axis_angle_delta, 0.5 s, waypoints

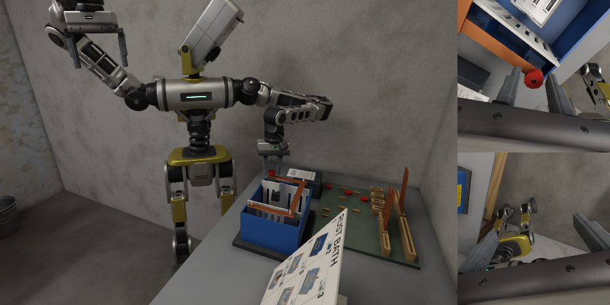R 314 -255 564, 0 0 -100, 0 -100 0, 110. L 289 253 170, 0 0 -100, -18 -98 0, 37. Base. Camera 1074 -31 601, -91 14 -39, 16 99 -2

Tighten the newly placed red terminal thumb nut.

right position: 0.0 -0.1 0.0
left position: 0.0 0.0 0.3; rotation: 0.00 0.00 1.00 67.7
base: 0.0 0.0 0.0
